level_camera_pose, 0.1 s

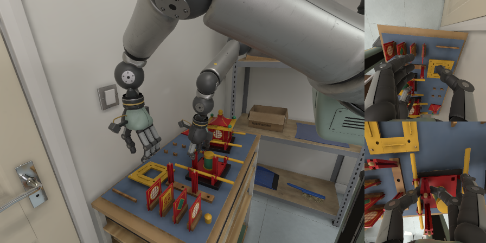R 33 435 671, -14 98 12, 52 -3 86, 10, tips 0 -14 143, 23 78 145, 0 13 145, -23 78 145. L -144 306 504, -1 100 0, -86 0 50, 45, tips 0 32 145, 23 -30 147, 0 -30 147, -23 -30 147. Base. Camera 556, -2 39 92, 100 5 0
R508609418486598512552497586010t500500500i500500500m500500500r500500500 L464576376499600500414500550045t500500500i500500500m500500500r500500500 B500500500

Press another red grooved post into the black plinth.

R508610418487598512552497586000t500523488m500463477 L464577376500600500414500550045t500499500
